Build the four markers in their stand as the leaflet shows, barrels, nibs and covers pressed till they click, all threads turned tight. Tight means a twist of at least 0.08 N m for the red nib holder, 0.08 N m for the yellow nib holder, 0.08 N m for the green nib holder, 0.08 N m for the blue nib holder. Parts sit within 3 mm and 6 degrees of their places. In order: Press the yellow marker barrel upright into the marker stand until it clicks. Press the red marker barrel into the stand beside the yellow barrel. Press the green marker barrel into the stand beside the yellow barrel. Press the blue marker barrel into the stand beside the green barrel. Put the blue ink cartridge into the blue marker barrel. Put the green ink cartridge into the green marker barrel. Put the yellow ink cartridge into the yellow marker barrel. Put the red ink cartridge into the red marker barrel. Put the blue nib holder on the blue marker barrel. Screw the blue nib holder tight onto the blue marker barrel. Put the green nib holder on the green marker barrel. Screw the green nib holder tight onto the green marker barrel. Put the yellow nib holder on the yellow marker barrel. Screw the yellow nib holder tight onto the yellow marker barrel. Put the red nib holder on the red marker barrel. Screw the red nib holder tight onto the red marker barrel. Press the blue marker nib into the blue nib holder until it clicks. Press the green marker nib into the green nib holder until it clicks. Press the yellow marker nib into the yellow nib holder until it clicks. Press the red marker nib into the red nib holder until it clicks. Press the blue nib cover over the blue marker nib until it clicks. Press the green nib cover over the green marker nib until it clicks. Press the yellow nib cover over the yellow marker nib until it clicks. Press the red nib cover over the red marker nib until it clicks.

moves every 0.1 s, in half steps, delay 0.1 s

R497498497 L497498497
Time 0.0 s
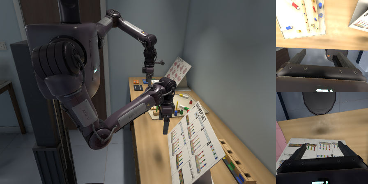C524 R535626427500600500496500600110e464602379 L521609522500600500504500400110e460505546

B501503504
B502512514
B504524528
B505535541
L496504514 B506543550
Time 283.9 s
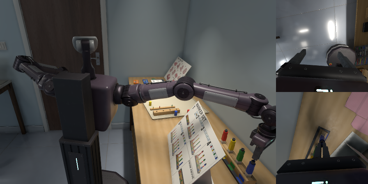C524 R632639389499600502417500445005e556576431 L357678569500600500599500483110e320575514

R497510500
R497516500
R499520498
R500500497500500500500
R500500500500500503500
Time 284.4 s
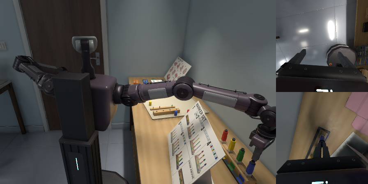C524 R631639389500600502417501445005e556575431 L357678569500600500599500483110e320575514

hold
hold
hold
hold
R497494500501498502500
R497488500
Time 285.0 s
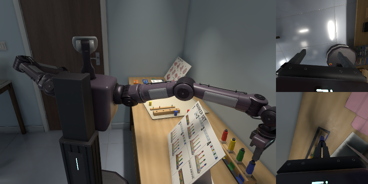C524 R632639389499600501416500445005e557576431 L357678569500600500599500483110e320575514

R499482498
R499480498
hold
hold
R496498498
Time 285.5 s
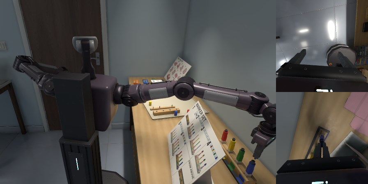C524 R632636389498600502417500444005e557576431 L357678569500600500599500483110e320575514

hold
hold
R499498498
hold
hold
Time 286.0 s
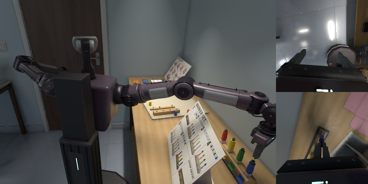C524 R632636389498600502417500444005e557575431 L357678569500600500599500483110e320575514

hold
hold
R497502500
R498506501
R498508501
R497510500
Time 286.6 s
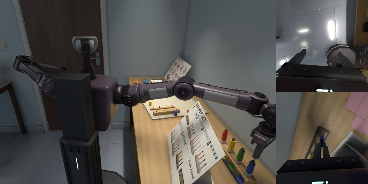C524 R632637389498600502417500444005e557575431 L357678569500600500599500483110e320575514

R496510498
R497510497
R499508498
R499508498
R499510498
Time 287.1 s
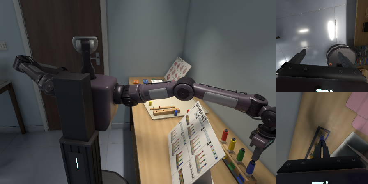C524 R631640389498600502417500444005e557576431 L357678569500600500599500483110e320575514

R499510498
R499510498
R497510500
R497512500
R499518498
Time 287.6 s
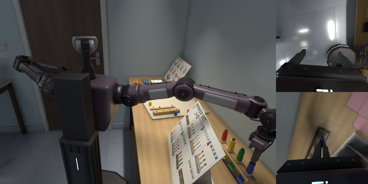C524 R631642389499600502417500444005e557576431 L357678569500600500599500483110e320575514

R499522498
R500500497500500500500
R502500499
hold
hold
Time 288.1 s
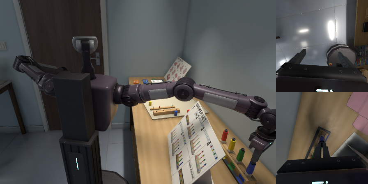C524 R632642389499600502417500445005e556576430 L357678569500600500599500483110e320575514

hold
hold
R499500498500500500513
R497500500
hold
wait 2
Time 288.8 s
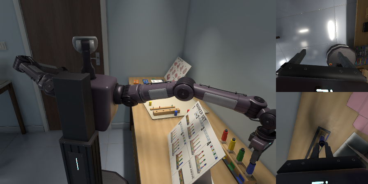C524 R632642389499600502417500444018e556576431 L357678569500600500599500483110e320575514

R497488497
R497478500
R496468511
R494462526
R492474555
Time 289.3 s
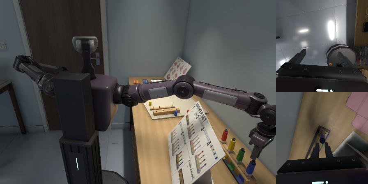C524 R631636392499600502417500445018e555571432 L357678569500600500599500483110e320575514

R488492581501502502503
R487502598
R486508604500500500500
R486510604
R485508602
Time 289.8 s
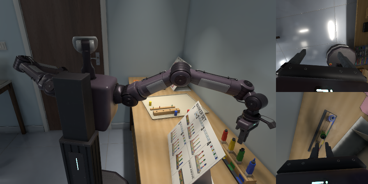C524 R629637416499600501416500445021e551560436 L357678569500600500599500483110e320575514

R485510602
R486510604
R486510604502502499500
R486508604
R485508602
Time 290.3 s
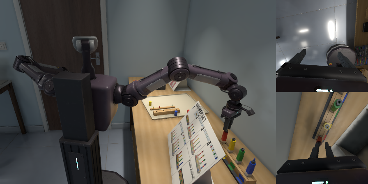C524 R625640445500600501416500446021e548555439 L357678569500600500599500483110e320575514

R483510604
R483510604500500500500
R482510602
R477512602
R471510601
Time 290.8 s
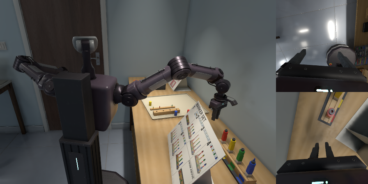C524 R621643474500600501416500446021e550556445 L357678569500600500599500483110e320575514

R467510600
R463510598500502500500
R459510596
R454510594
R450508593
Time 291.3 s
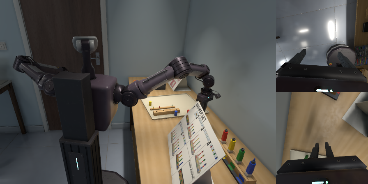C524 R611647505500600500415500447021e554558455 L357678569500600500599500483110e320575514

R446508591
R444510588
R442510589
R442510589
R444510588500502500500
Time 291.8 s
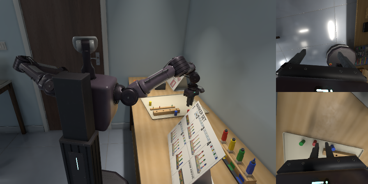C524 R596650530500600500415500447021e555560468 L357678569500600500599500483110e319575514

R444508588
R444508588
R445510587
R447512582502500499500
R455516567
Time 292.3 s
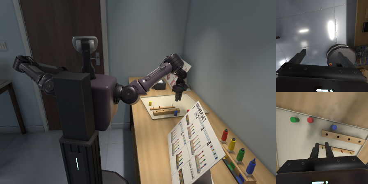C524 R581653555500600500415500448021e551561487 L357678569500600500599500483110e319575514

R465520551
R481524527
R495526507
R502522499
R500516497
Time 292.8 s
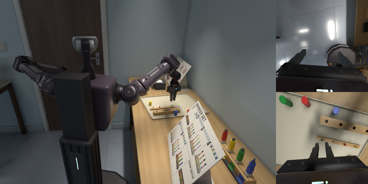C524 R576660562500600500415500448021e550564493 L357678569500600500599500483110e319575514

R500510497
R500506497
hold
hold
hold
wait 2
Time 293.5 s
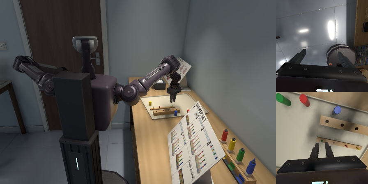C524 R576662562500600500415500447021e550565493 L357678569500600500599500483110e319575514

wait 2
R503514497
R503530497
R500536497
R500532497
R499524496
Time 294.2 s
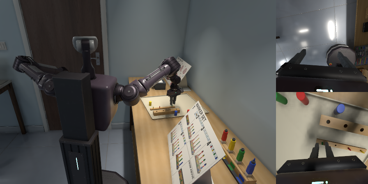C524 R577669562500600500415500448021e551568495 L357678569500600500599500483110e319575514

R499514498500500500479
hold
hold
hold
hold
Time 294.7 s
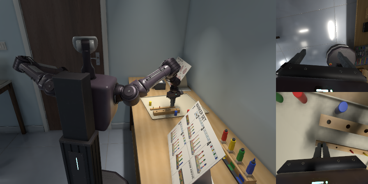C524 R576671562500600500415500448005e551569495 L357678569500600500599500483110e319575514

hold
hold
R500490497
R500478497
R503462492
R508452482500498500500
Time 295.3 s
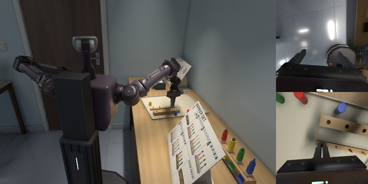C524 R577669562500600500415500448005e551568495 L357678569500600500599500483110e319575514

R523456459500496500500
R538464436500494500500
R549472419500492500500e512480443
R552476410498490501500
R553478408498490501500
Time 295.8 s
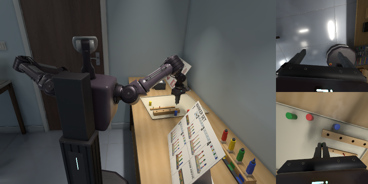C524 R586658547500600501418501443005e554561479 L357678569500600500599500483110e319575514

R554478409500490500500
R554478409499490498500
R554478409499490498500
R554478409499490498500
R553478408499490498500
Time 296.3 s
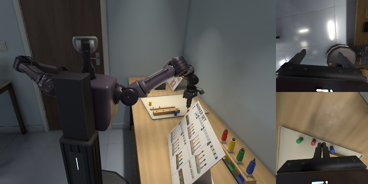C524 R599653524500600501423500436005e555560465 L357678569500600500599500483110e319575514

R551478409500488500500
R548478409500484500500
R546476406499480498500
R541476404499474498500
R536476401500470500500
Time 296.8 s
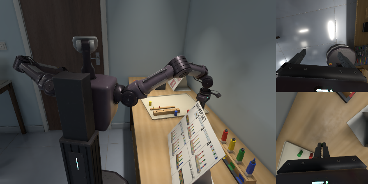C524 R613647499500600500433500426005e553557454 L357678569500600500599500483110e319575514

R532476399500466500500
R529478399499460498500e481478490
R523478398499454498500
R518476398500450500500
R517476396500446500500
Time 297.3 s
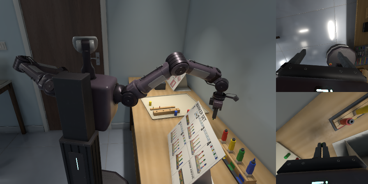C524 R622641471500600500464500407005e548551449 L357678569500600500599500483110e320575514

R514478396499444498500
R511478396499442498500
R511478396500442500500
R512476395500442500500
R512478395500442500500
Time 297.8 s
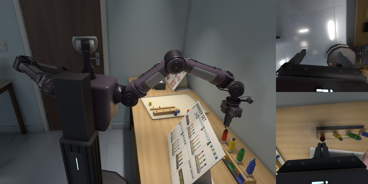C524 R627635440500600500522500403005e545549445 L357678569500600500599500483110e320575514

R511480396500442500500
R511480399500444500500
R510484404499448498500
R509496424499458498500
R504512449500470500500
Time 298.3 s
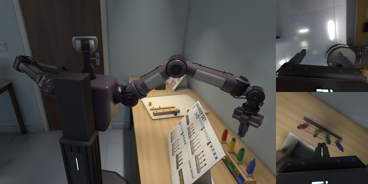C524 R630630415500600500565500424005e547553441 L357678569500600500599500483110e320575514

R502520475
R499522490499496498500
R497520497
R497516500
R497510500
